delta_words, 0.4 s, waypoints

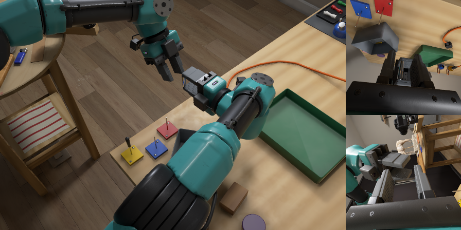R 11 637 599, -68 4 73, 3 100 -3, 40. L -36 637 629, 33 87 -37, 73 1 68, 30. Camera 810, -4 79 61, 100 6 0

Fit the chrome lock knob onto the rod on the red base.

R away 1 tipaway 0 close 7 L right 19 down 3 near 19 tipaway 0
